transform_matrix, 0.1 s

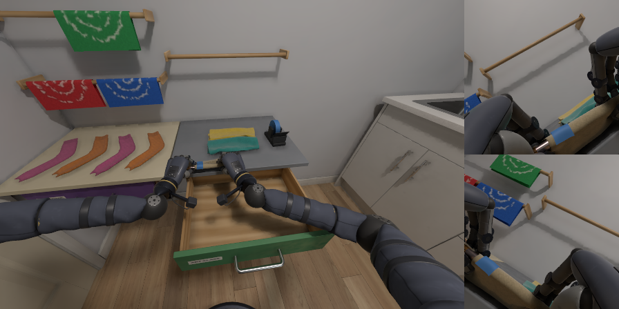R 606 50 831, 67 44 -59, 55 23 80, 6, tips 15 30 126, 20 51 126, 4 51 124, -13 47 121, -27 49 109. L 590 156 833, 76 -20 -62, -61 10 -79, 1, tips 16 -34 126, 22 -51 126, 4 -49 126, -12 -48 121, -27 -49 109. Base. Head 0 39. Camera 135 0 1257, 78 0 -63, 0 -100 0
right matrix: -0.493 0.551 0.674 0.606 0.866 0.233 0.443 0.050 0.087 0.802 -0.592 0.831; gripper: 0.006; thumb: 0.015 0.030 0.126; index: 0.020 0.051 0.126; middle: 0.004 0.051 0.124; ring: -0.013 0.047 0.121; little: -0.027 0.049 0.109
left matrix: -0.217 -0.610 0.762 0.590 -0.975 0.101 -0.197 0.156 0.043 -0.786 -0.617 0.833; gripper: 0.001; thumb: 0.016 -0.034 0.126; index: 0.022 -0.051 0.126; middle: 0.004 -0.049 0.126; ring: -0.012 -0.048 0.121; little: -0.027 -0.049 0.109
base: 0.000 0.000 0.000
head: -0.001 0.681

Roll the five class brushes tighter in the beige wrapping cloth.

right matrix: -0.493 0.551 0.673 0.610 0.866 0.235 0.442 0.051 0.085 0.801 -0.593 0.831; gripper: 0.000; thumb: 0.015 0.042 0.123; index: 0.020 0.047 0.124; little: -0.027 0.050 0.109
left matrix: -0.217 -0.611 0.762 0.594 -0.975 0.102 -0.196 0.157 0.042 -0.785 -0.618 0.831; gripper: 0.000; thumb: 0.016 -0.044 0.123; index: 0.021 -0.045 0.124; middle: 0.004 -0.046 0.124; ring: -0.012 -0.047 0.121
